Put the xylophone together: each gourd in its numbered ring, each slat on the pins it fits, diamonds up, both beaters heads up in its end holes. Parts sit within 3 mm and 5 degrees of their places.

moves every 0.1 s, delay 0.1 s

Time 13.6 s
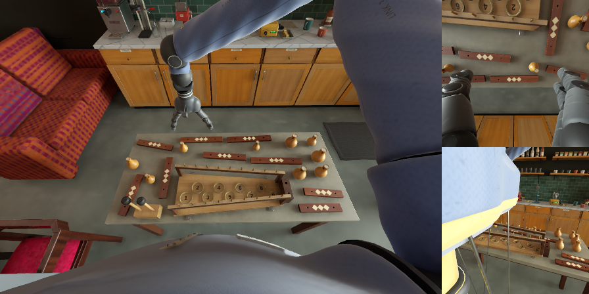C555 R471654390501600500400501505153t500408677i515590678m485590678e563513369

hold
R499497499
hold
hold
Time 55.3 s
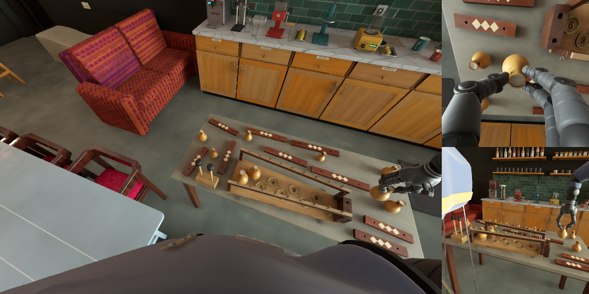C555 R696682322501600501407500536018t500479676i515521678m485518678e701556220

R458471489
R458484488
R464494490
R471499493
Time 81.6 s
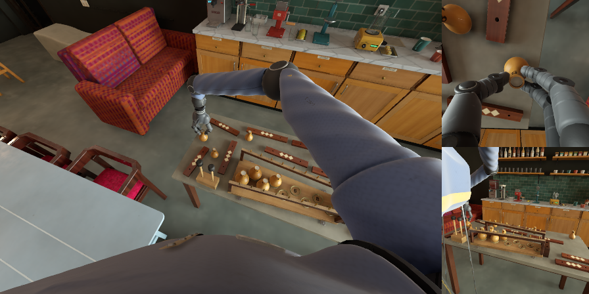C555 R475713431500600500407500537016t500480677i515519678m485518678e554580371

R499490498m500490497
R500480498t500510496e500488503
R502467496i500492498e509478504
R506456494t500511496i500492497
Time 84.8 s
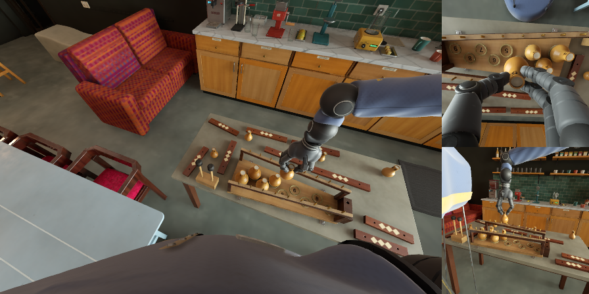C555 R584665336500600501407499536015t500480676i515518678m485518678e680542311

R518544483e513524479
R509542491
R503532496e504525491
R501522497
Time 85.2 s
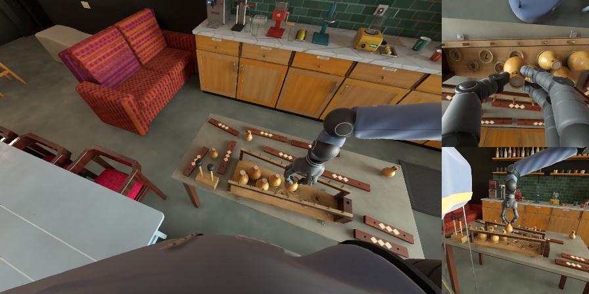C555 R591684330500600500407500536015t500480676i515518678m485518678e685554302

R500510498
R499502498
hold
hold
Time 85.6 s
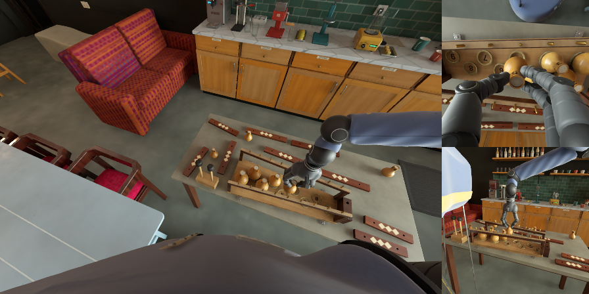C555 R591687329500600501407500536015t500480676i515518678m485518678e685557302

R498506500
R497515500
R497527499
R496534499
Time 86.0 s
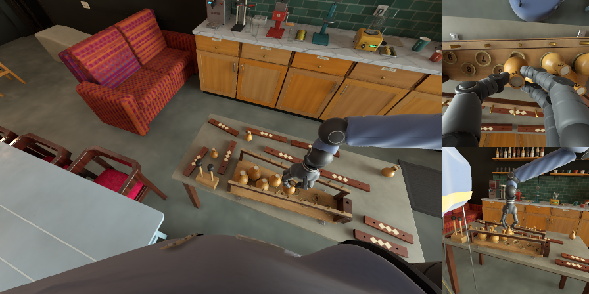C555 R591692330500600501407500536015t500480676i515518678m485518678e685559303

R497535498
R498530499e498514502
R499521499e500508500
R499512499e501507497
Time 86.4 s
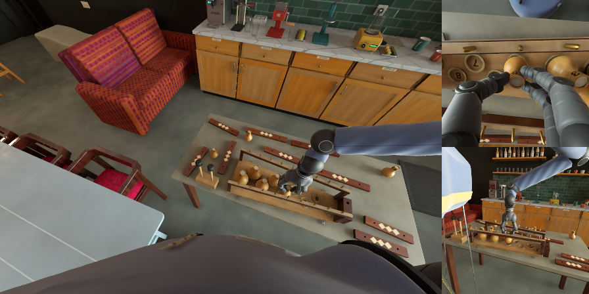C555 R590706329500600500407500536015t500480676i515518678m485518678e682566305

R499504499
hold
hold
R499500499t500508497i500495498m500492497
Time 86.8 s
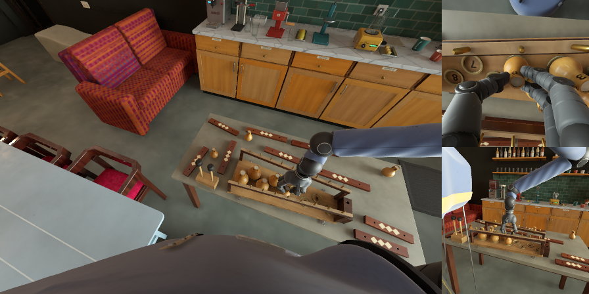C555 R590708329500600501407500536015t500480676i515518678m485518678e682568306

R499501499t500503499i500498499m500497499
Rt500499500i500501500m500501500
Rt500498500i500502500m500502500
Rt500497500i500503500m500503500
Rt500496500i500504500m500504500
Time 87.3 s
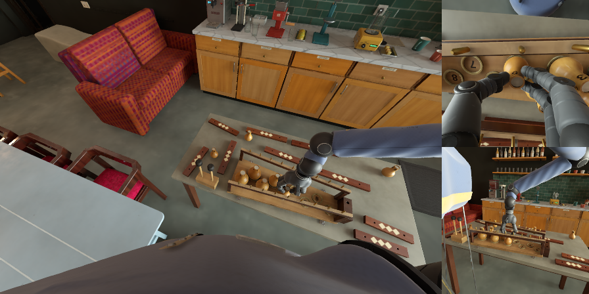C555 R591708329500600501407500536019t500479677i515520678m485519679e682568306

Rt500492500i500509500m500510499
Rt500494500i500506500m500508499
Rm500505500
R499497499t500497500i500503500m500503500
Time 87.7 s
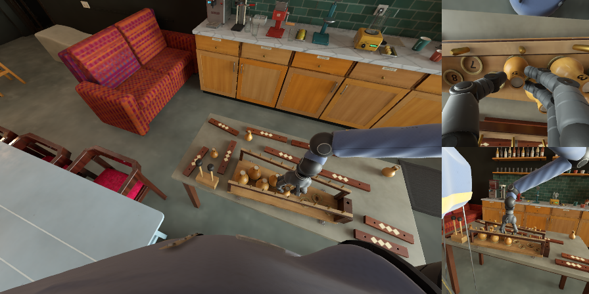C555 R591708329500600501407500536033t500472677i515527678m485527678e682568306

R499491499
R499482499
R498468499
R499456499e508476491
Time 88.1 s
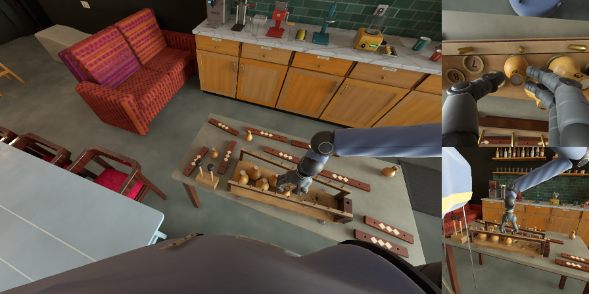C555 R591705329500600501407500536039t500469677i515530678m485530678e683567305

R506451500e512473483
R515451502e517472473
R529463505e521478461
R541476508e523486452
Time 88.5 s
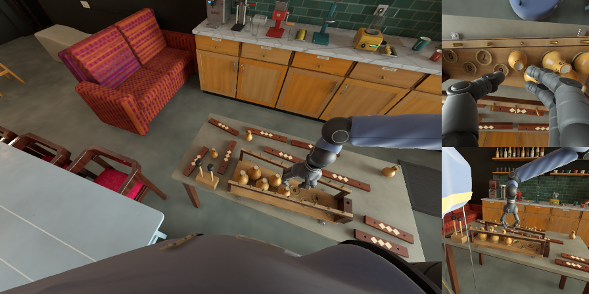C555 R594686330500600501407499536039t500469677i515530678m485530678e687556298

R551490509e523493447
R555498510e519498448
R556502511e515499453
R554502511
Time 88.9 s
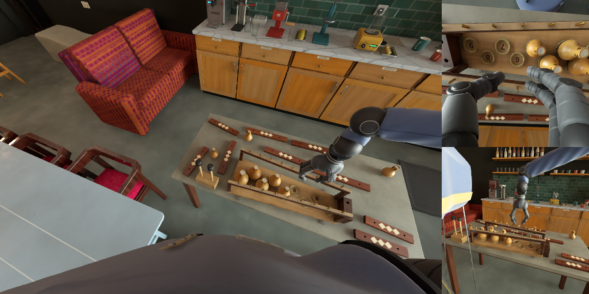C555 R616681335499600501407499536039t500469677i515530678m485530678e697552274

R555502511
R555502510
R555502510
R555502510
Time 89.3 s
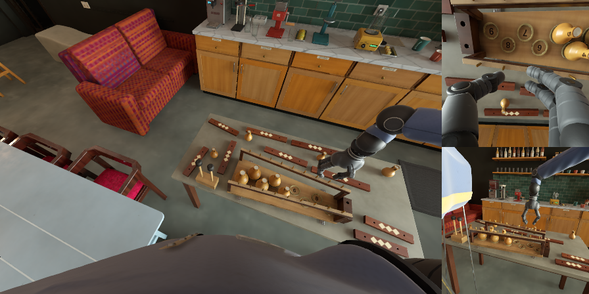C555 R639683340499600500407499536039t500469677i515530678m485530678e700553260

R555502510
R554502511
R555502511500500499500e502499491
R555502510e502496495
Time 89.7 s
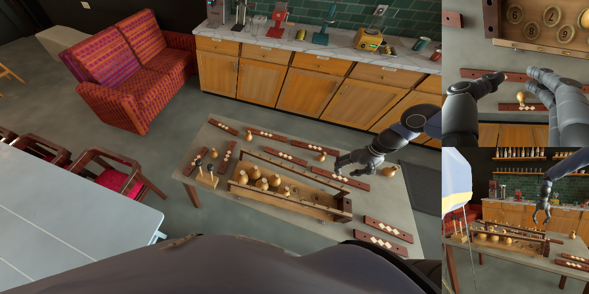C555 R662685345499600500407499536039t500469677i515530678m485530678e701554253

R555501511e500498497
R554501510
R555502510
R555502510
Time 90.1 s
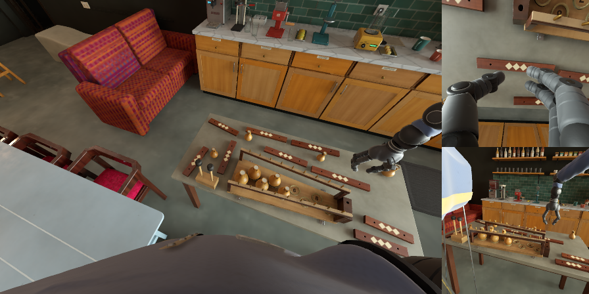C555 R686686349499600500407499536039t500469677i515530678m485530678e701553252

R555502510
R555502511
R554502511500501499500e497498522
R554501511
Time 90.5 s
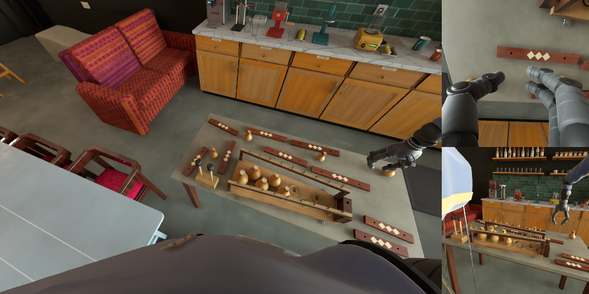C555 R706688353499600500407499536039t500469677i515530678m485530678e700553255

R554501511
R553502510
R554502510
R554502510
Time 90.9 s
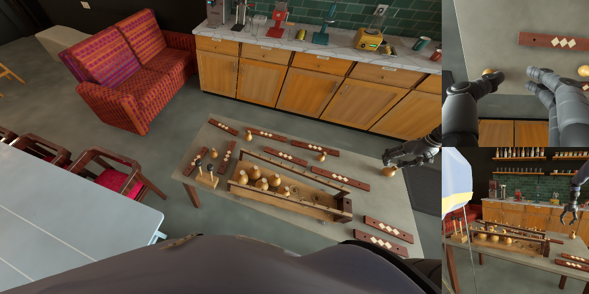C555 R729689358499600499407499537039t500469677i515530678m485530678e699554265

R548505510
R541509509e485514546
R528520505e485519541
R514528503e486525533
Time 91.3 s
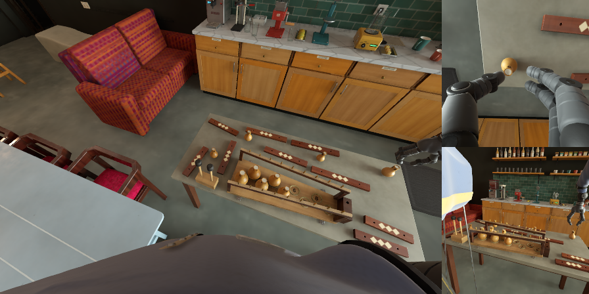C555 R750692362498600500407499537039t500469677i515530678m485530678e694557279

R504529499e489524524
R499522499
R498511499
hold
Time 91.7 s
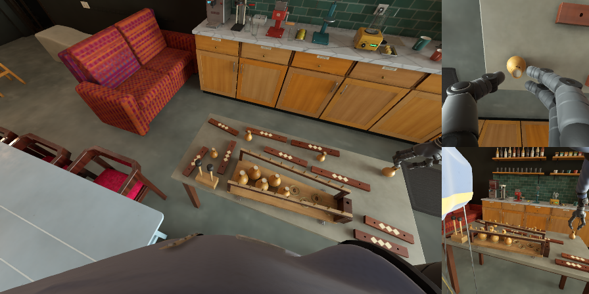C555 R755704363499600499407499536039t500469677i515530678m485530678e691563287

R498498498
hold
hold
R499502500
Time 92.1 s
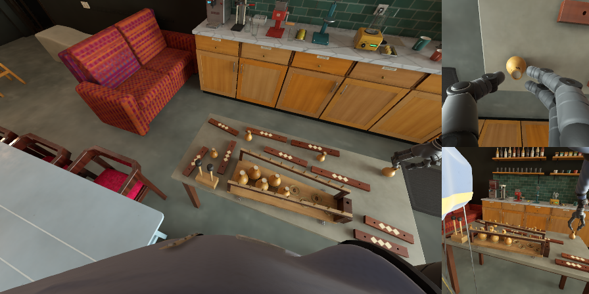C555 R755705363500600500407500537039t500469677i515530678m485530678e691564287

R500507500
R500513500
R499517499
R498515499
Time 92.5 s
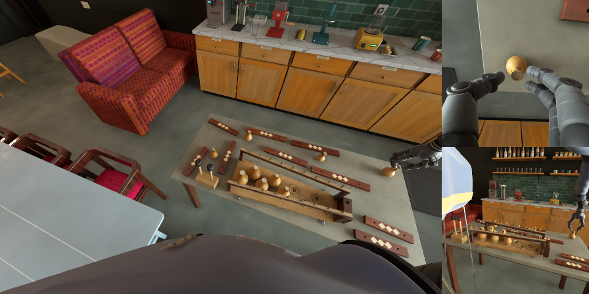C555 R755709364500600500407500537039t500469677i515530678m485530678e689568291

R498510498
R499504498501500499500
hold
hold
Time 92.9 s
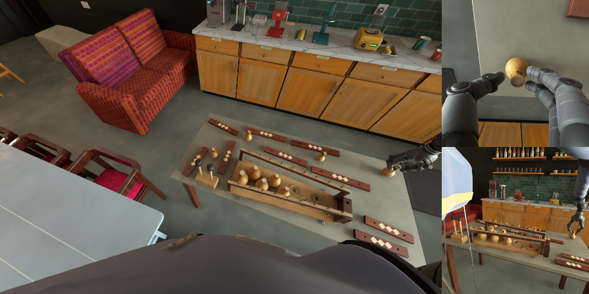C555 R755714363500600500407500536039t500469677i515530678m485530678e688570291

hold
Rt500505500i500496500m500495500
R499499499
Rt500505500i500496500
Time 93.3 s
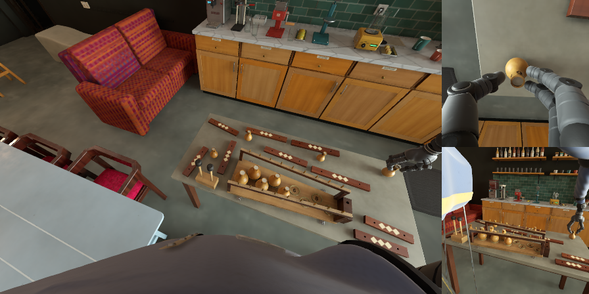C555 R755714364500600500407500536033t500472677i515527678m485527678e688570291

Rt500505500i500496500m500495500
Rt500505500i500496500m500495500
Rt500505500i500496500
Rt500505500i500496500m500495500
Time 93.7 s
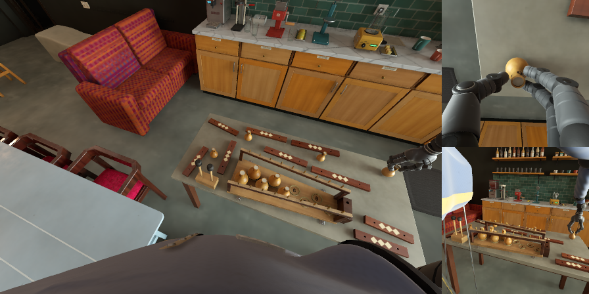C555 R755714364500600500407500536022t500478677i515523678m485522678e688570291

Rt500505500i500496500m500495500
Rt500505500i500496500m500495500
Rt500501500i500501500m500499500
Rt500504498i500498499m500497498
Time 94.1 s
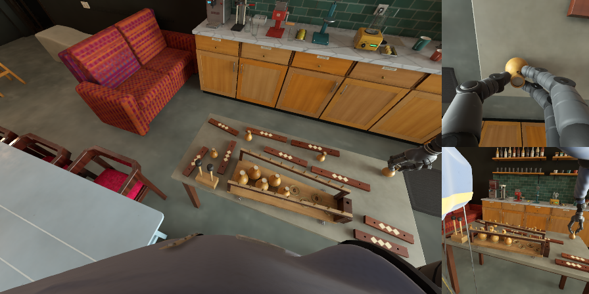C555 R755714364500600500407500536016t500481677i515520678m485519679e688570291

R498498498t500509496i500494498m500493497
Rt500512495i500491497m500490496
R498496498
R498489499
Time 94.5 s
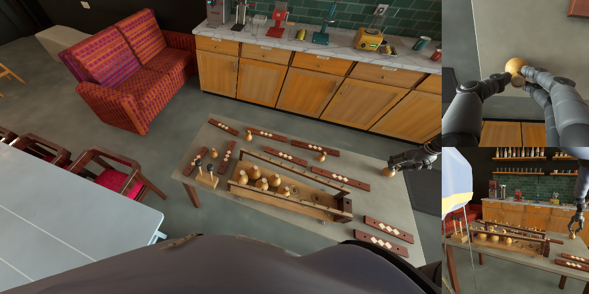C555 R755714364500600500407500536014t500483676i515519677m485519678e689570291

R498480499
R495469497
R489462496
R475464494
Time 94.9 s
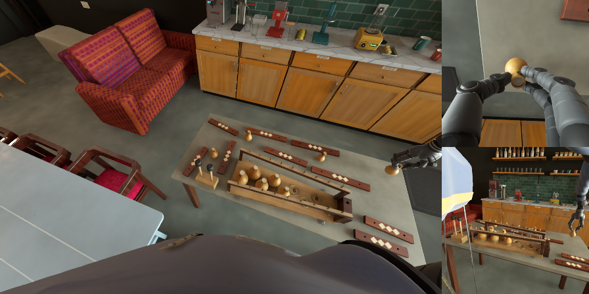C555 R753704363501600501407500537014t500483676i515519677m485519678e692563284

R462471492e510481475
R452478490
R447481489
R444483489
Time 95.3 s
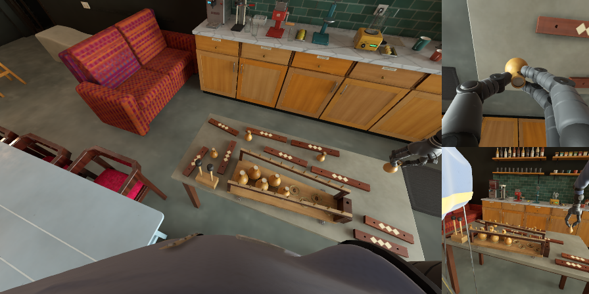C555 R736694360501600501407501537014t500483676i515519677m485519678e698555268

R444483489
R444482489
R445483489
R445483488
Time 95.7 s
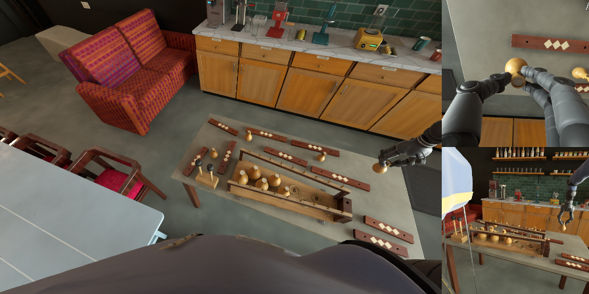C555 R716688356502600501407501537014t500483676i515519677m485519678e700554259

R444483489e502497490
R444483489e502496492
R443483489e501497495
R444483488
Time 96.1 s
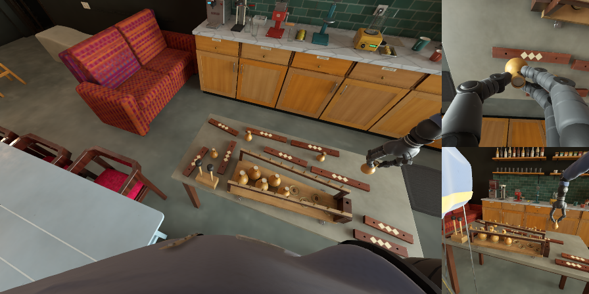C555 R693681352501600501407501537014t500483676i515519677m485519678e701553252

R445483489
R445483489
R444483489
R444483489
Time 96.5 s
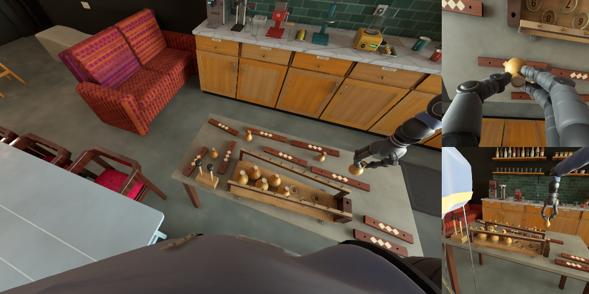C555 R669674347501600501407501537014t500483676i515519677m485519678e701552250

R444483489
R444483489
R444483489
R444483489
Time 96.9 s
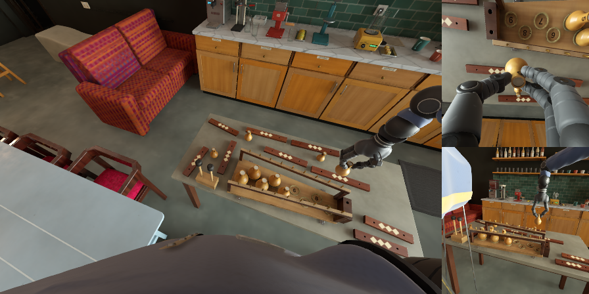C555 R646667343501600501407501537014t500483676i515519677m485519678e701552255

R444484489
R443484489
R444486489499499501500
R449495490
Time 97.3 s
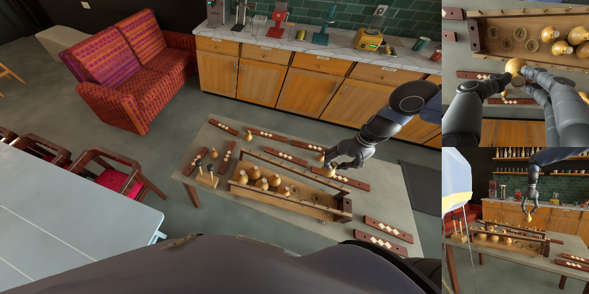C555 R624661338501600501407500536014t500483676i515519677m485519678e699551266

R456507491
R467525493
R479539495e493498525
R490546497e494498518
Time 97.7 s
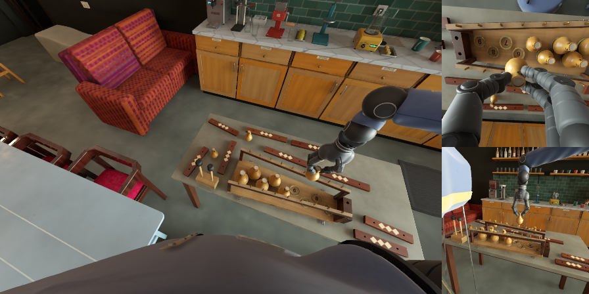C555 R610670335501600500407501536014t500483676i515519677m485519678e695552280

R497544499
R500535498
R500522499
R499510499
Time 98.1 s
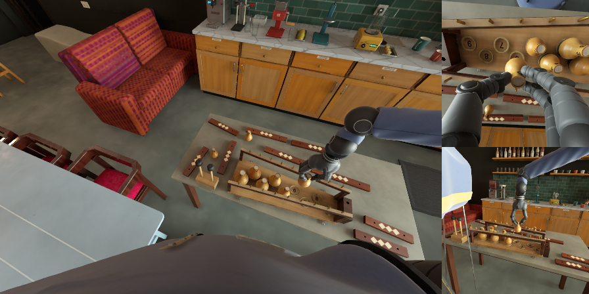C555 R609684335500600500407501536014t500483676i515519677m485519678e693554284

hold
hold
hold
R499507499
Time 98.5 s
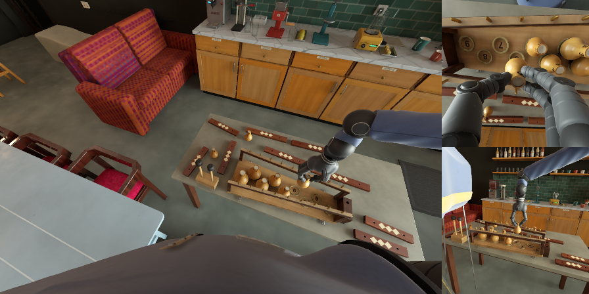C555 R609686335500600500407500536014t500483676i515519677m485519678e693555285

R499517499500500501500
R499529498
R500538498501500502500
R499539498e498515502
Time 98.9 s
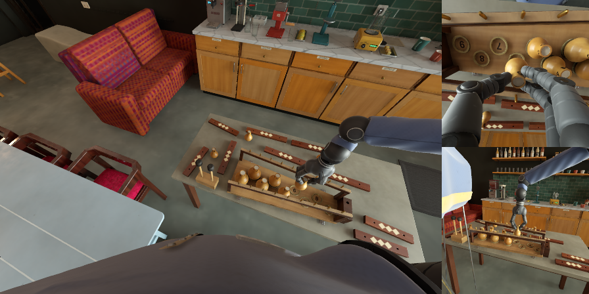C555 R609698335499600500407499536014t500483676i515519677m485519678e692561286

R499532499e498511504
R499522500
R499513499
R499505498
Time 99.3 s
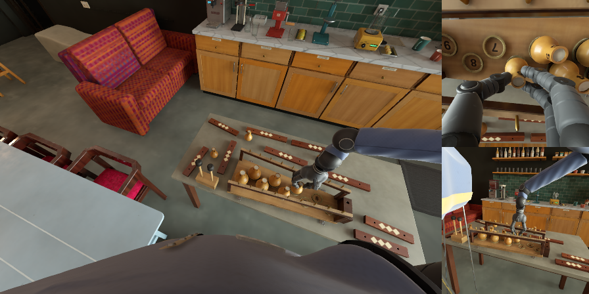C555 R609708335498600500407498536014t500483676i515519677m485519678e691564289

hold
R499499499
hold
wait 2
R499499499500499500500t500505499i500496499m500495499
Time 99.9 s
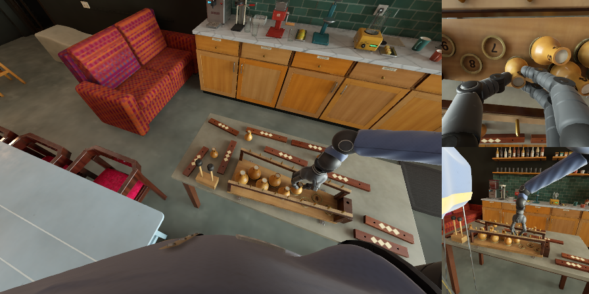C555 R609709335498600501407498536014t500483676i515519677m485519678e691564289

R499499499500498500500t500499500i500499500m500499500
Rt500498500i500502500m500502500
Rt500497500i500503500m500503500
Rt500497500i500504500m500504500
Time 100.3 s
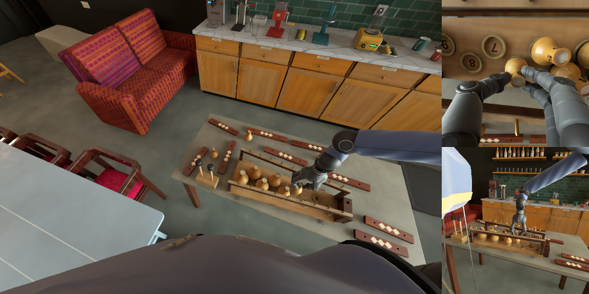C555 R609709335498600501406498534017t500481676i515520678m485520678e691564289

Rt500492500i500508500m500507500
Rm500505500
Rt500494500i500503500
R499498499t500496500i500502500m500503500
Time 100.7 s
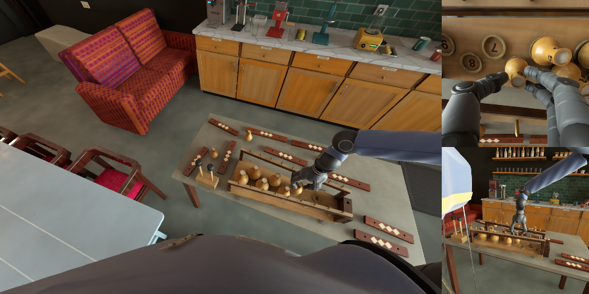C555 R609709335498600500406498534031t500473676i515528678m485526678e691564288

R499491499t500497500
R499482499
R499468500
R498458500e506483488
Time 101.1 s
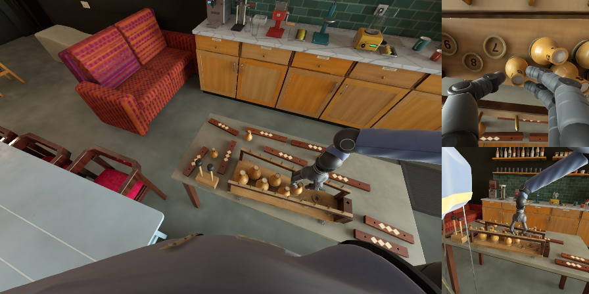C555 R609704335498600501406498534036t500470676i515529678m485529678e692562286

R497450501e504479490
R495447504
R490454513
R484463524
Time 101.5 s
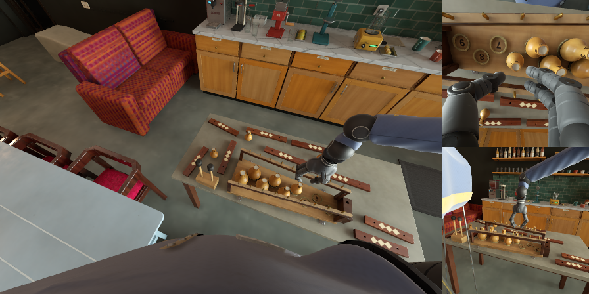C555 R609687336497600501406497534037t500470676i515529678m485529678e694556283

R478479535499500499500
R473492543e479493549
R471503546
R471508546
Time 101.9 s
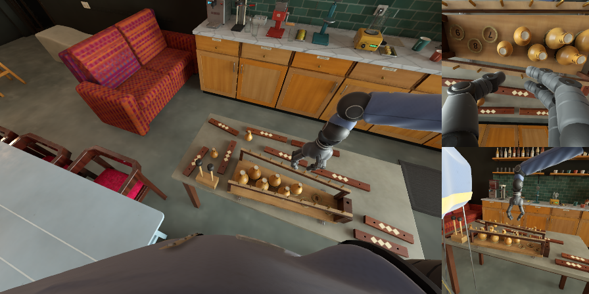C555 R601678349498600501406498534037t500470676i515529678m485529678e688552297

R472511544
R473511544501501499500e471506543
R472511545e468505543
R471511546e468506540
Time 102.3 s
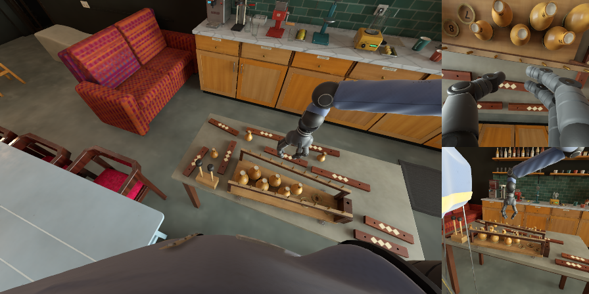C555 R590682368499600500406499535037t500470676i515529678m485529678e676553317

R471511545e467508537
R472511544e468509534
R473510545501500500500
R473512545
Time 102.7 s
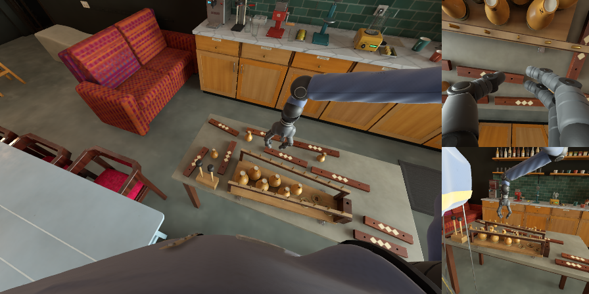C555 R578688390500600500406500535037t500470676i515529678m485529678e658556337

R472509546
R472511545e461510530
R472512544501501499500e457511530
R472511545e456511528
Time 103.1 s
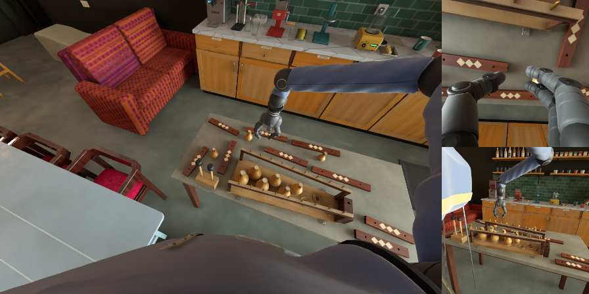C555 R567693409500600500406500535037t500470676i515529678m485529678e641560350

R473511543e458512525
R476512540501500500500e458513523
R481513531
R486514521
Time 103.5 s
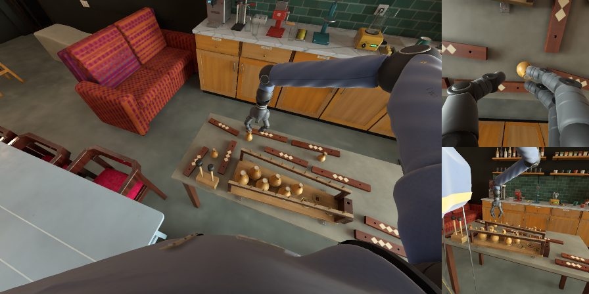C555 R556699427500600499407501536037t500470676i515529678m485529678e624564359

R493517509
R498515502
R500509499
hold
